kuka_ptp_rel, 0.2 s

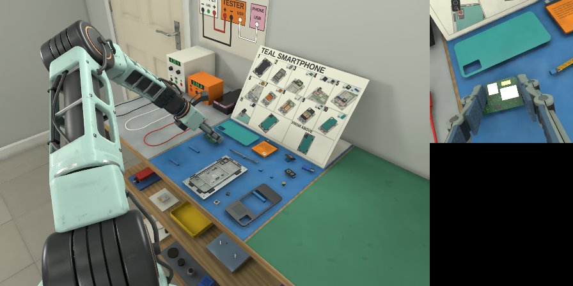R joints -38 65 -32 78 -19 25 -95, 726 65 30, 49 -42 -77, -66 -75 -1, 49. Torso joints 405. Base. Camera -120 -171 647, 77 21 -60, 26 -96 0

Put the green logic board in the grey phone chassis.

PTP_REL {A1 0.25, A2 0.02, A3 0.33, A4 -0.32, A5 0.01, A6 0.43, A7 -0.35}
GRIP(45.2)
